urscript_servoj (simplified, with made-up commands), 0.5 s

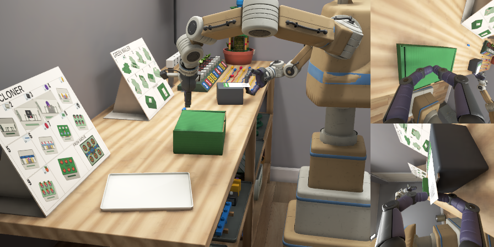R joints 27 68 -76 55 44 72 -94, 392 -438 874, 52 84 -17, -9 -15 -99, 14, tips 0 -16 130, 0 15 131. L joints 116 44 -126 90 -36 31 -105, 492 229 967, 17 -55 -82, 24 -78 58, 0, tips 0 8 145, 0 -5 146. Torso joints 476. Base. Camera 88 1856 1409, 23 -93 -29, -97 -24 0
right: servoj([0.4764, 1.1940, -1.3280, 0.9513, 0.7734, 1.2489, -1.6408])
right: rq_move(227)
right: set_thumb([0.000, -0.016, 0.130])
right: set_index([0.000, 0.015, 0.131])
left: servoj([2.0225, 0.7764, -2.1968, 1.5644, -0.6286, 0.5431, -1.8347])
left: rq_move(255)
left: set_thumb([0.000, 0.008, 0.145])
left: set_index([0.000, -0.005, 0.146])
set_torso([0.476])
set_base([0.000, 0.000, 0.0000])

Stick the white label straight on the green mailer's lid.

right: servoj([0.4902, 1.1970, -1.3477, 0.9610, 0.7699, 1.2365, -1.6454])
right: rq_move(246)
right: set_thumb([0.000, -0.011, 0.130])
right: set_index([0.000, 0.010, 0.131])
left: rq_move(254)
left: set_thumb([0.000, 0.006, 0.145])
left: set_index([0.000, -0.002, 0.144])
set_base([0.000, 0.000, -0.0005])
